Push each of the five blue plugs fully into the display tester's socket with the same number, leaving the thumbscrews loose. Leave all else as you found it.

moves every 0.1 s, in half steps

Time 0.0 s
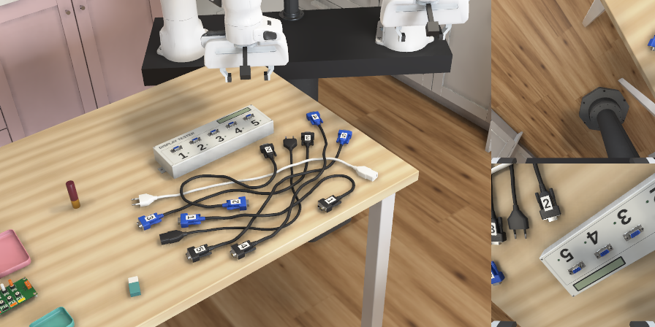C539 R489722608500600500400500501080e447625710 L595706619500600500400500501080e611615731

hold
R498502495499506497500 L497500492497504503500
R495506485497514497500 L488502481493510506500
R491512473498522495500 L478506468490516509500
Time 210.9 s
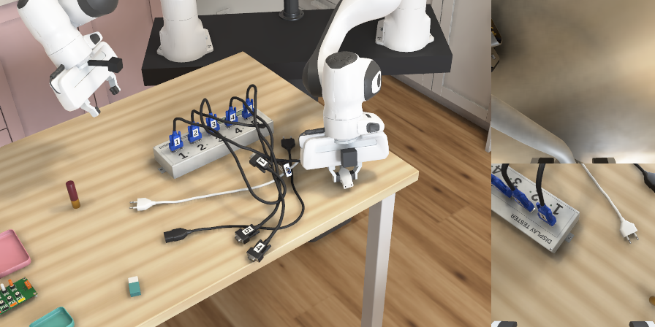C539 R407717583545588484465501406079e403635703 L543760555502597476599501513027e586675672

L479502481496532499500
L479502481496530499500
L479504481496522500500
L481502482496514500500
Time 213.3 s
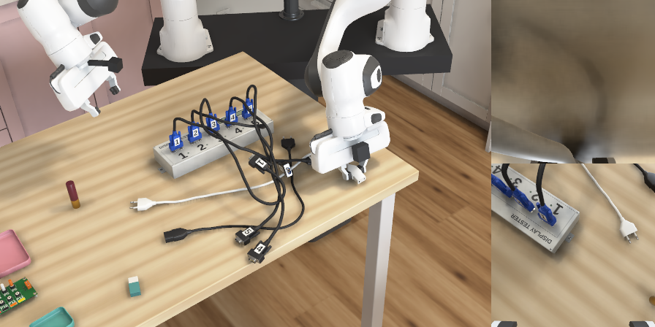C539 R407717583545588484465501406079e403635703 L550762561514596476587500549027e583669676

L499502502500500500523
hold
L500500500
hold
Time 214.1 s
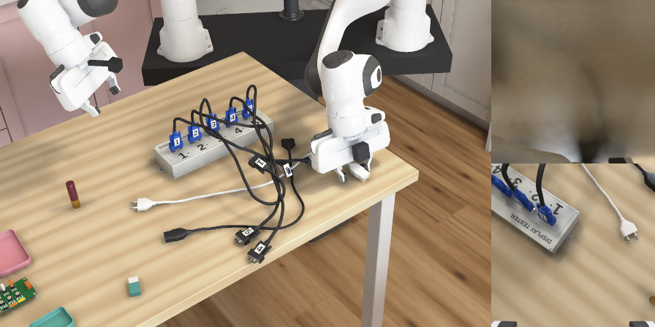C539 R407717583545588484465501406079e403635703 L550762561514596476587500549050e583668676

L498442512
L499422525500498500500
L502416541501494503500
L507418554507488505500
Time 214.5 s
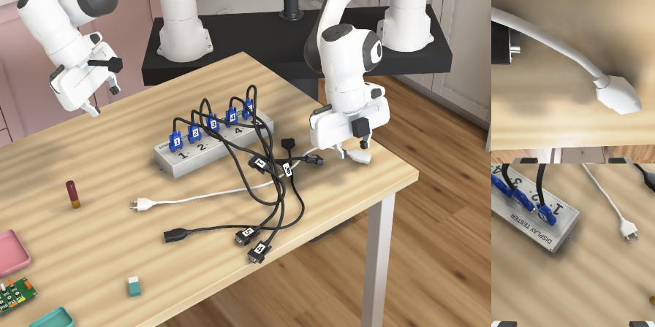C539 R407717583545588484465501406079e403635703 L550746567513596476586501551050e584655682

L514428565509484505530
L519438575509482505500
L522448583511482506500
L526454585511484506500
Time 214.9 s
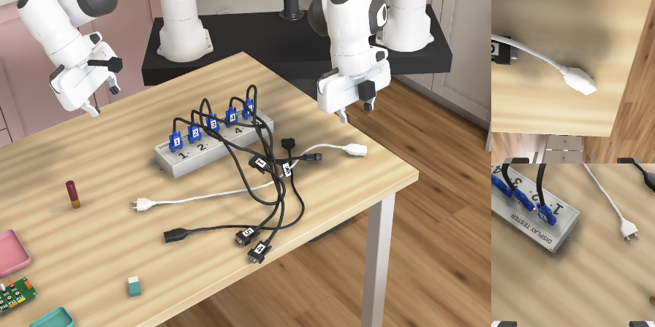C539 R407717583545588484465501406079e403635703 L553733581511598482580502560062e589638694

L527460587509484504500
L527464587509484504500
L524472573507488503500
L521480553
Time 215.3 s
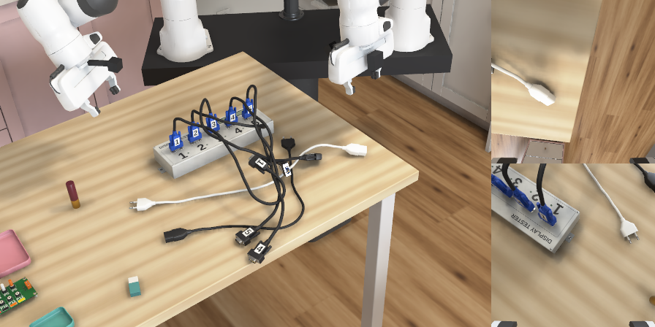C539 R407717583545588485465501406079e403635703 L559724601509599488572502570080e596626708

L511490532
L506496513
L501500503
hold
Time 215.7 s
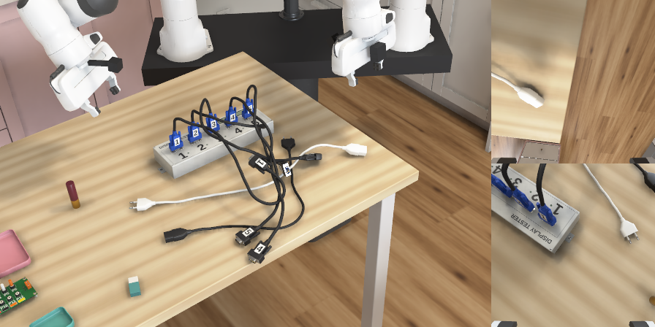C539 R407717583545588484465501406079e403635703 L561722606509599490571501570080e598623712

hold
hold
hold
hold
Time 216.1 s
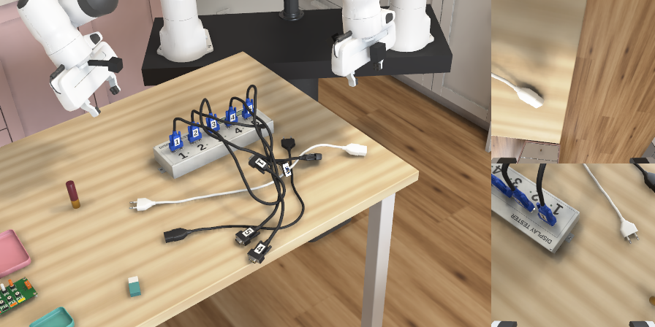C539 R407717583545588484465501406079e403635703 L561722606509599490571500570080e598623711

hold
hold
hold
hold
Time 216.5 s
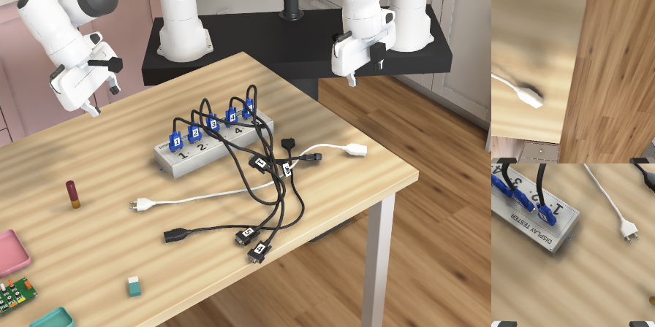C539 R407717583545588484465501406079e403635703 L561722606509599490571500570080e598623711

done
